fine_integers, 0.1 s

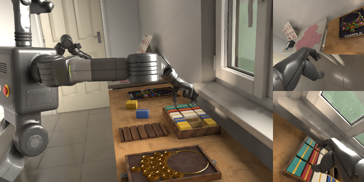R 562 -406 75, 1 0 -100, 81 -59 1, 62, tips 15 8 124, 24 85 125, 7 85 125, -10 43 56, -22 41 51. L 516 301 172, 0 0 -100, -100 0 0, 47, tips 15 -16 125, 24 -78 126, 6 -78 126, -10 -40 66, -22 -39 59. Base. Camera -340 -1070 466, 65 71 -28, 72 -69 -8
56164,-40559,7510,27987,14224,228,6208,1488,815,12437,2408,8508,12547,667,8538,12542,-1009,4283,5631,-2229,4133,5114,51639,30053,17214,-22216,22186,29,4727,1495,-1582,12468,2387,-7802,12550,584,-7815,12584,-962,-4045,6561,-2154,-3948,5911,0,0,0

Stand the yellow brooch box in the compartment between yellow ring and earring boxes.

55529,-36411,9104,28247,13714,193,6265,1491,829,12435,2405,8477,12546,663,8576,12543,-1011,4097,6341,-2128,3938,5762,51615,30060,17232,-22222,22191,18,4727,1491,-1593,12469,2385,-7817,12551,587,-7820,12581,-963,-4047,6574,-2134,-3911,5829,1,-7,2
